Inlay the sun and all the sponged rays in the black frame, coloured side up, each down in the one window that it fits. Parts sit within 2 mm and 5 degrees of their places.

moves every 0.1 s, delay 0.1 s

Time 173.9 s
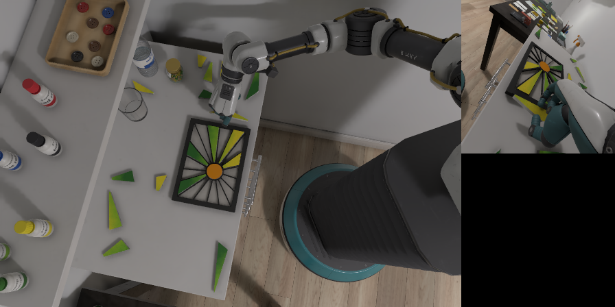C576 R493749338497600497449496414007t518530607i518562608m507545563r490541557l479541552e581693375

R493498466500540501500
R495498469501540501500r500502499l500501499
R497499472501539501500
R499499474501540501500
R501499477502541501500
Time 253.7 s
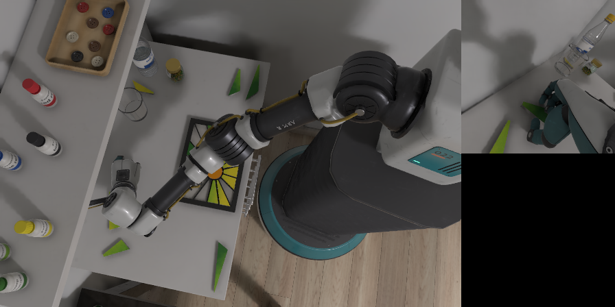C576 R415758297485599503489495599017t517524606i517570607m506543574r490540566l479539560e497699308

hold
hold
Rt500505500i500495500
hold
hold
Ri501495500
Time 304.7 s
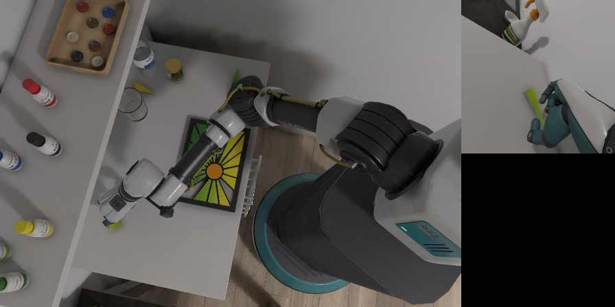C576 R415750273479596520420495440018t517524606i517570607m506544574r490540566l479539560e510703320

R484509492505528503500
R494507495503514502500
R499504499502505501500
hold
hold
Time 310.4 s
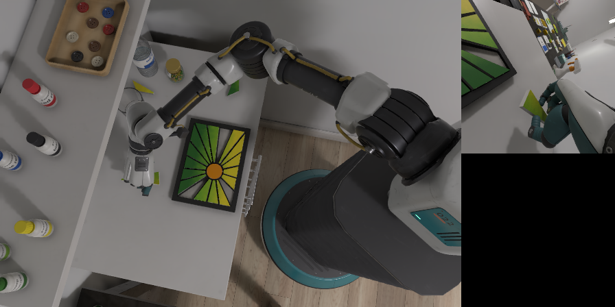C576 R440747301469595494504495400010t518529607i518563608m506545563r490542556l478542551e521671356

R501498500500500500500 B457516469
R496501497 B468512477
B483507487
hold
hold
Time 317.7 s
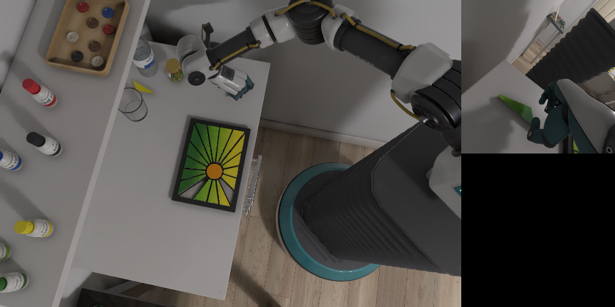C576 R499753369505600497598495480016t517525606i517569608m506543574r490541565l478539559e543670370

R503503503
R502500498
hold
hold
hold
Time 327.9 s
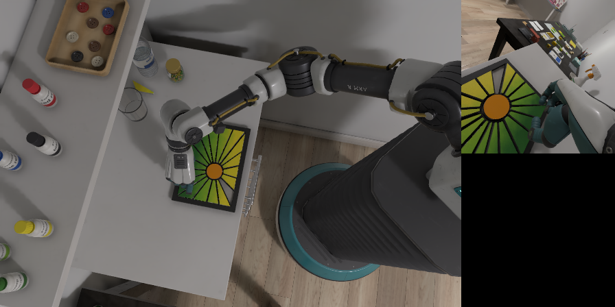C576 R464747298495600497479496402014t517526607i517568607m506543574r490540566l479539560e542689355

R495497513499540500500
R496497511499536500500
R496496509499531501500
R497497508499525501500
R498498504499515500500
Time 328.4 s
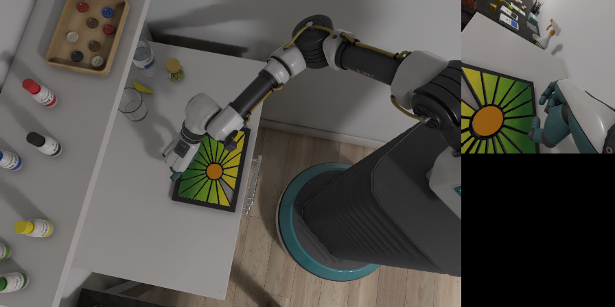C576 R462746303493600498432494427014t517526607i517568607m506543574r490540566l479539560e549685365

hold
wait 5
R501499499
hold
hold
hold
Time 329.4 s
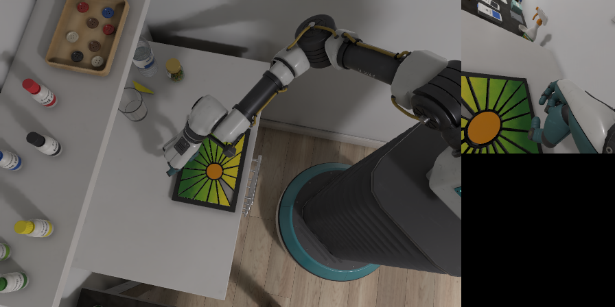C576 R462746304494600498425494434014t517526607i517568607m506543574r490540566l479539560e549686364

Rt504502501i500503502m500500502
Rt525514503i499521509m499503518r500499505l500500501
Rt543532496i502548506m497528545r498509535l499500514
Rt545549482i508565491m497579544r493551554l493521540
Rt524557469i507550484m499600515r492595533l483562538
Rt498551467i508525487m501584483r494596498l480578514
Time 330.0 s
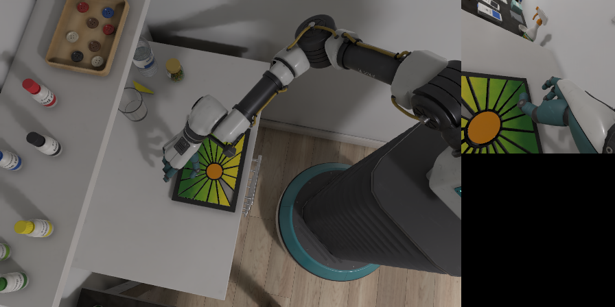C576 R462746304494600498425494434035t569572594i522633607m503612626r484585621l474558599e549686364

Rt488532479i504509492r498560477l486563488
Rt492513491i503502498m501510491l495528484
Rt496499504i502494506m500479515r501495504l500507494
Rt494488513i502482515m500420518r503445522l503480512
Rt485481518i502476517m501393480r507402498l512435509
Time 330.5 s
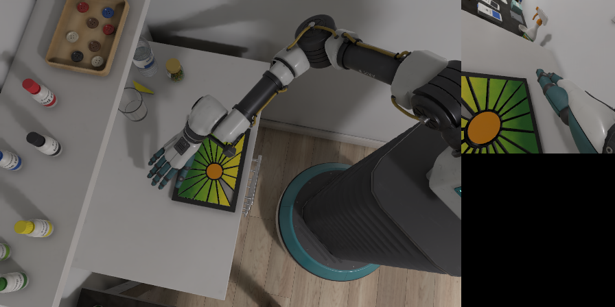C576 R462746304494600498425494434014t556599580i527634607m504624622r483629611l460616592e549686364

Rt477482514i502481512m501416443r507407456l518420478
Rt480488508r508448441l513442454
Rt488495502i500493504r504489459l508479460
Rt497497501i500494503m500501493r499499488l503499480
Rt500497501m500500497r499501494l501501494
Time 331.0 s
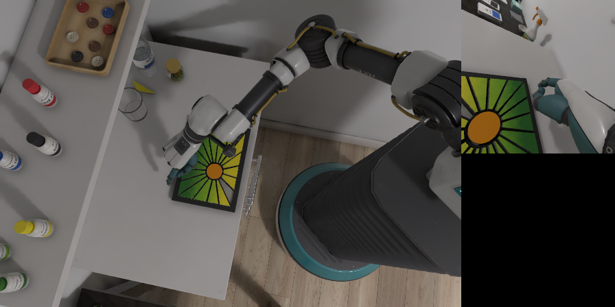C576 R462746304494600498425494434000t532581594i529612621m505540565r491537562l478537558e549686364

R504499504500505500500t501497501i500498501
R509499511500513500500m500500499
R513499519500520500500r500500499
R513499525500525500500t499499500
R512499527499528500500t499500500
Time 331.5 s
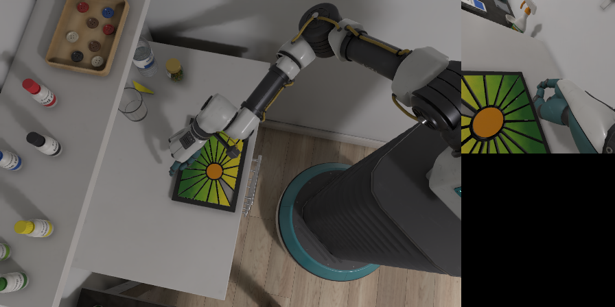C576 R466746311493600499412494454000t533578595i529610621m505540564r490538559l478538555e552679371

R507499531499532501500
R501500537499537501500
R492499543499542501500
R482499547499544501500
R472499548500544501500
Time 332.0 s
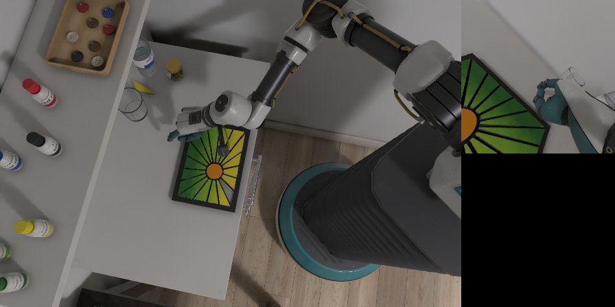C576 R462747333492600503403491524000t532578595i529610621m505540564r490538559l478538555e552674374

R465501548500542500500
R463503543500538500500
R464506535500531500500
R466508528500525501500
R470509523500521501500
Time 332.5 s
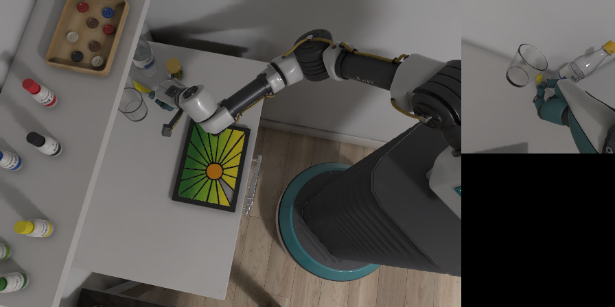C576 R445749354494600506431491572000t532578595i529610621m505540564r490538559l478538555e546694354

R480509515500514500500
R490508506500507500500
hold
hold
hold
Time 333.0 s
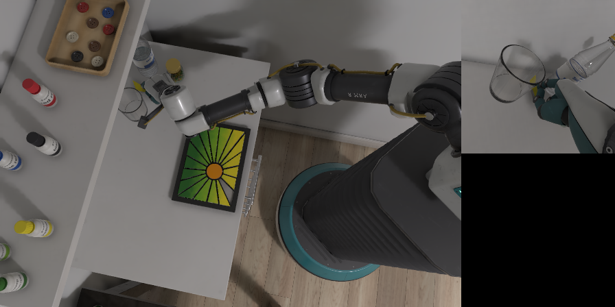C576 R440752357495600507438491578000t532578595i529610621m505540564r490538559l478538555e540697342

hold
R501499499
R500503499
R499508499
R500508498
R501506499
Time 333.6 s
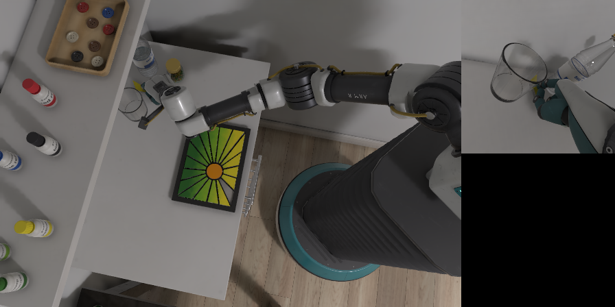C576 R440755357495600507438491578000t532578595i529610621m505540564r490538559l478538555e539698340

R501502499
hold
hold
hold
R504500499
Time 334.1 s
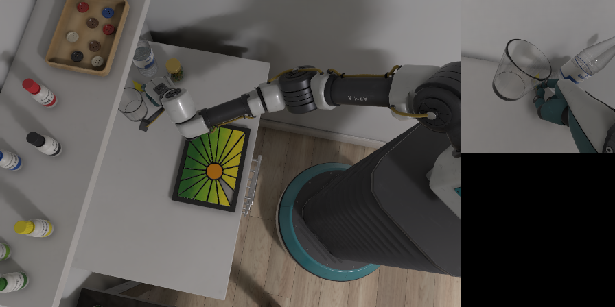C576 R440756356494600507438490578000t532578595i529611621m505540564r490538559l478538555e539698339

R506500498i500499500
R510500497
R512500496
R514499496i499497501
R514499496
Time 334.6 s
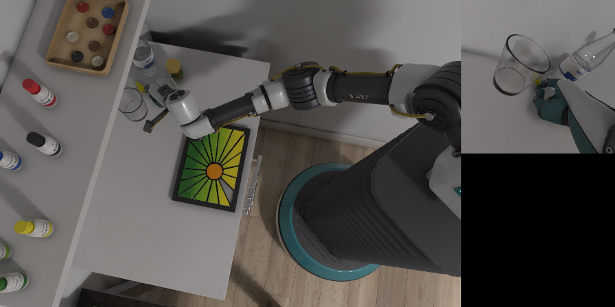C576 R444756355494600507438490578000t532578595i529612620m505540564r490538559l478538555e543699343

R514499496i499496502
R513500495
R513500495i499496502
R514500495
R514500496
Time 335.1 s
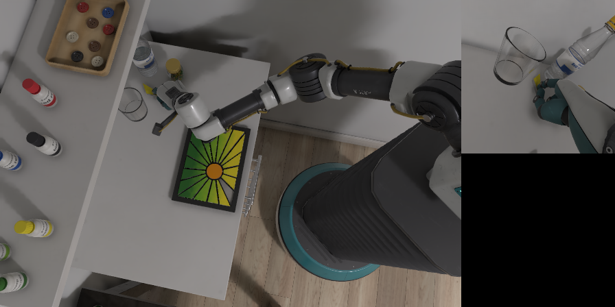C576 R450756353493600507438490578000t532578595i529611621m505540564r490538559l478538555e548699349

R514500495i500496501
R513500495
R513500495
R513500496i499496501
R513500496
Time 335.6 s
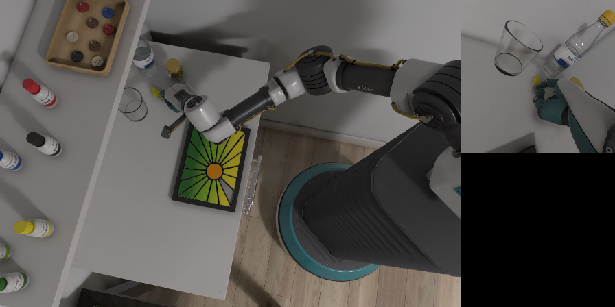C576 R456756351493599508438490578000t532578595i529609621m505540564r490538559l478538555e552699353

R513500496
R513500495i500496502
R514500495
R514500495
R513501495i499497501
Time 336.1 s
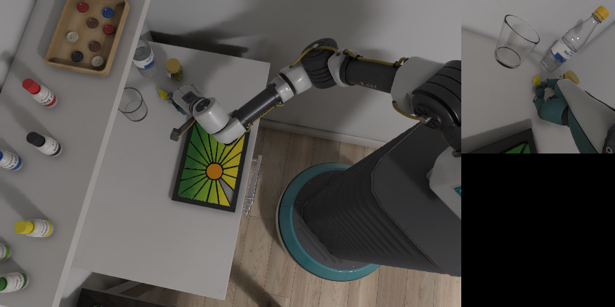C576 R461756349493599508438490578000t532578595i529609622m505540564r490538559l478538555e555698357

R513501495i499498501
R513501496
R513500496
R513500495i499497501
R513500495
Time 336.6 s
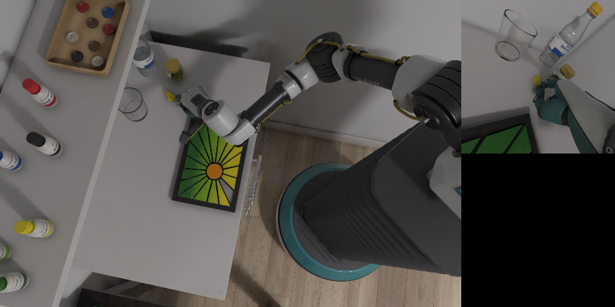C576 R467756347493600507438490578000t532578595i529610622m505540564r490538559l478538555e558697361

R513500495
R513500495
R513501495
R513500495
R513500495
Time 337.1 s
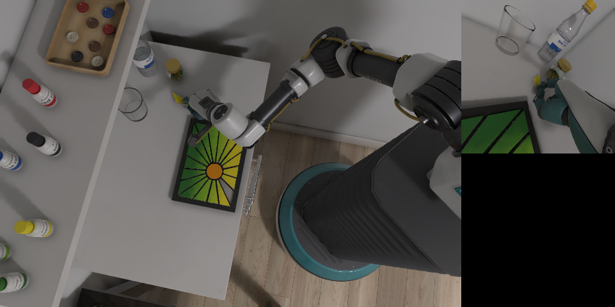C576 R473756345493600507438490578000t532578595i529610621m505540564r490538559l478538555e561696363

R513500495
R513501495
R513501496
R511500496
R508499497i500496501
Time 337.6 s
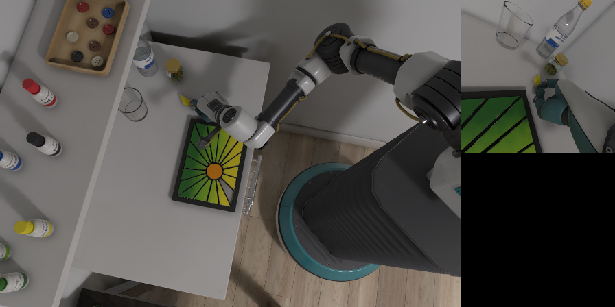C576 R479756344493600507438490578000t532578595i529610621m505540564r490538559l478538555e564695366

R504496497
R502491498
R501485499
R500480499i500502500
R500479498i500503499
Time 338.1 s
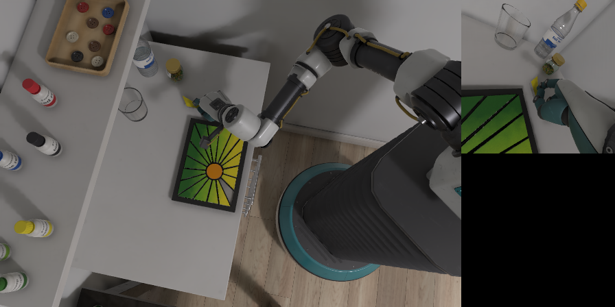C576 R480751344494600507438491578000t532578595i529607622m505540564r490538559l478538555e561688370

R500482498
R501488499
hold
hold
hold
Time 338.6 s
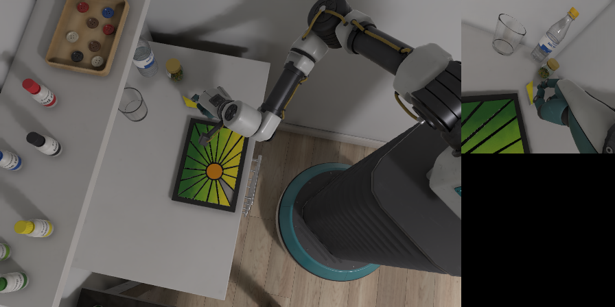C576 R480746343494600507438491578000t532578595i529609621m505540564r490538559l478538555e557680374

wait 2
R499499498
hold
R500498498500501500500
R500498499
hold
R500499499
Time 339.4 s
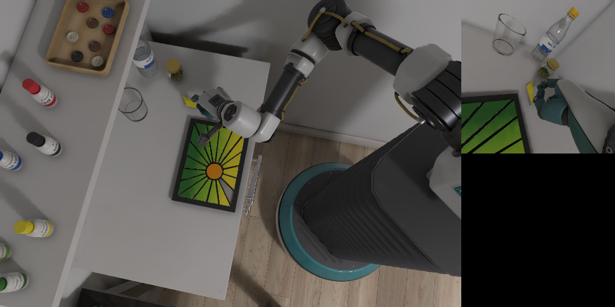C576 R480746343494600507439491578000t532578595i529610621m505540564r490538559l478538555e557681373

Rt500498502
Rt499484515i496499501m500500502
Rt493453531i492497503m500501505r500500502
Rt489430529i489496503m501502507r500501505l501500502
Rt486428514i491496502m501501506l501501503
Rt488456501i494498500m501503506
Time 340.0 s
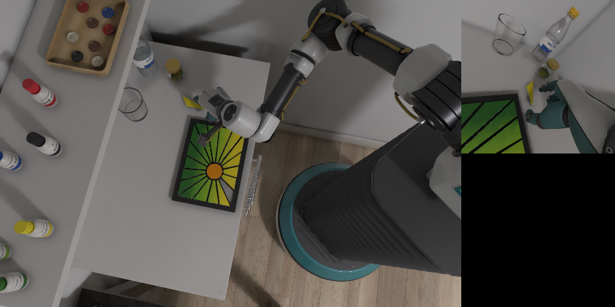C576 R480746343494600507439491578044t523515628i518606624m506542570r490538563l478538557e557681373

Rt492475496m500502504l501500501
Rr500501501l501500501
Rt499493498r500501501l501500501
Rt500496499r500501501
Rr500501502l500501501
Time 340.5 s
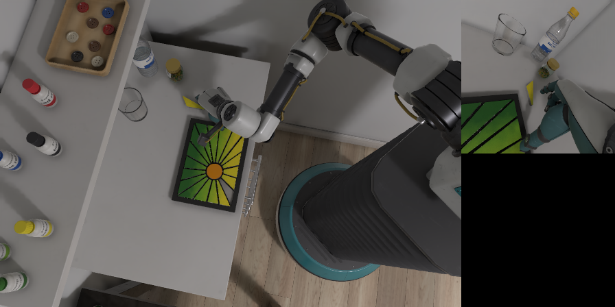C576 R480746343494600507439491578072t515488623i515606623m506544574r490540565l479539559e557681373

hold
Rt500508501i500492502
R498499500500503500500t500512501i500481497
R496499502500507500500t500514501
R494500504500513500500t500511496i500486489
R492500505500517500500t500511490i501488485
R491501505499519499500t500513483i501489488
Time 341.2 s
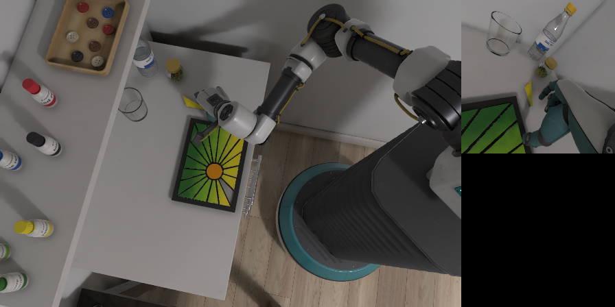C576 R478747345495600507449492585044t516504623i515584617m506544574r490540566l479539559e557689367

R491501505500519499500t500511486i501490494
R491501506500519500500t501512491i501491499
R492501506500519500500t501511497i501495500
R492500506500519500500t501507499
R491500506499519500500t500500499i501497499m500500499r500500499
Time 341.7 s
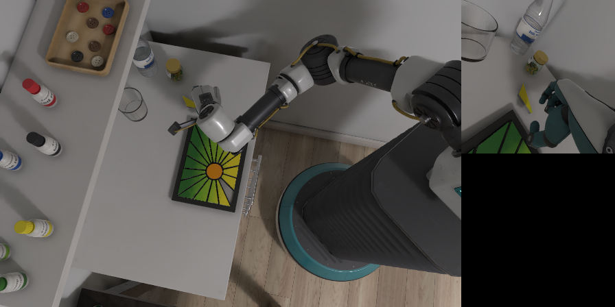C576 R473748348499600507479493598019t517523607i517569608m506544574r490540566l479539559e552698354

R491500506499520501500t500497500i500498500m500500501r500499500
R491501507500519500500t500499500m500500501r500499500
R492502507500519500500t500503500m500500501r500500501
R492503506500519500500t501505500
R492506506500518500500t500501499i500498499m500500499r500501500
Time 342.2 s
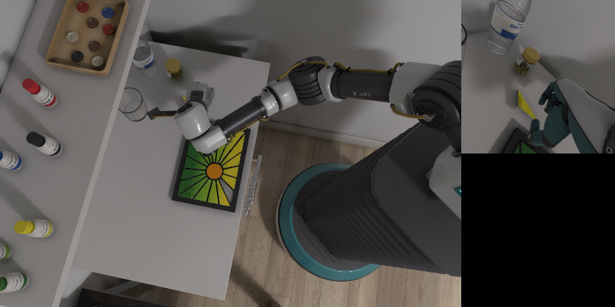C576 R468750352501600506516494599016t517524606i517568608m506543575r490540566l479539559e543700342

R493510505500516500500t500502500i500499500
R496510503500511501500i500498499r500500499
R499508501500505501500t500504499i500496498m500500498r500500498l500500498
R501504500t500501500i500501500m500500501r500499500l500500501
Rm500500501r500500501l500500501
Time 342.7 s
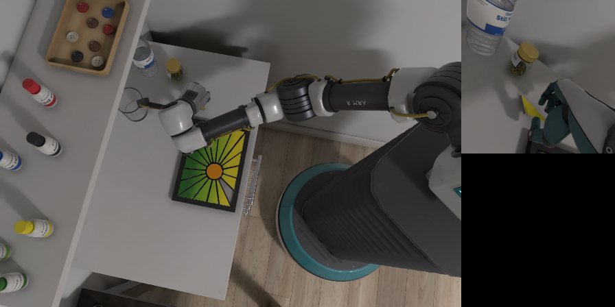C576 R466755354502600505532495595011t517527606i518565607m506543573r490540565l479539558e538700334

R501498500500500500500r500500501
R501498500
hold
R502500500
R502504501
